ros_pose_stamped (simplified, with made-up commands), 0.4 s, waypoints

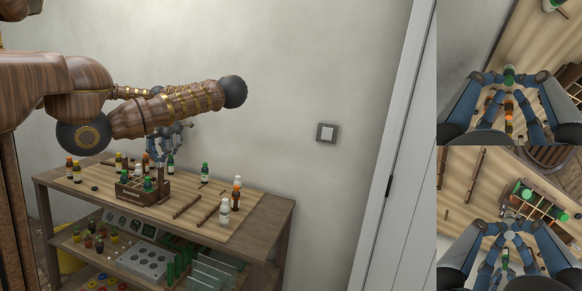R 599 -64 1038, 0 0 -100, 26 97 0, 19, tips 0 -19 178, 20 0 178, 0 20 178, -19 -1 178. L 823 41 990, 0 1 -100, -25 -97 0, 35, tips 0 27 179, 27 0 179, 0 -27 178, -27 0 179. Base. Camera -371 -839 1497, 85 42 -30, 46 -89 5
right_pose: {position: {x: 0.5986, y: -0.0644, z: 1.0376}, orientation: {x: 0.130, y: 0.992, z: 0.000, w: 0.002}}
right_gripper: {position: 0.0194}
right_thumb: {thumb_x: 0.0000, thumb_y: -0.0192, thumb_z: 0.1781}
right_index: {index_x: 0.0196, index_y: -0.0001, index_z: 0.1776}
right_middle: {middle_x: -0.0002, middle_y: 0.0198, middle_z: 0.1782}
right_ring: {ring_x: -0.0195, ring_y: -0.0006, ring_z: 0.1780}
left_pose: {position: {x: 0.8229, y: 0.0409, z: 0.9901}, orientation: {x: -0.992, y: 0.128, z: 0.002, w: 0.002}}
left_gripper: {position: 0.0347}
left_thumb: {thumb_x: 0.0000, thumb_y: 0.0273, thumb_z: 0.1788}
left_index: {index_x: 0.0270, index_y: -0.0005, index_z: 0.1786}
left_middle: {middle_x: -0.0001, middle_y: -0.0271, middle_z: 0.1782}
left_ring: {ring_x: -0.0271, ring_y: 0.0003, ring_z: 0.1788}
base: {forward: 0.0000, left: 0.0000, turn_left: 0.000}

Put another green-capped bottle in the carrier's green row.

right_pose: {position: {x: 0.5994, y: -0.0644, z: 1.0049}, orientation: {x: 0.130, y: 0.992, z: -0.001, w: 0.004}}
right_gripper: {position: 0.0045}
right_thumb: {thumb_x: 0.0000, thumb_y: -0.0065, thumb_z: 0.1708}
right_index: {index_x: 0.0025, index_y: 0.0000, index_z: 0.1677}
right_middle: {middle_x: -0.0012, middle_y: 0.0008, middle_z: 0.1673}
right_ring: {ring_x: -0.0019, ring_y: -0.0004, ring_z: 0.1677}
left_pose: {position: {x: 0.8236, y: 0.0414, z: 0.9618}, orientation: {x: -0.992, y: 0.128, z: 0.001, w: 0.003}}
left_gripper: {position: 0.0363}
left_thumb: {thumb_x: 0.0000, thumb_y: 0.0278, thumb_z: 0.1788}
left_index: {index_x: 0.0278, index_y: -0.0005, index_z: 0.1787}
left_middle: {middle_x: -0.0001, middle_y: -0.0282, middle_z: 0.1783}
left_ring: {ring_x: -0.0278, ring_y: 0.0003, ring_z: 0.1789}
base: {forward: 0.0001, left: 0.0000, turn_left: 0.000}
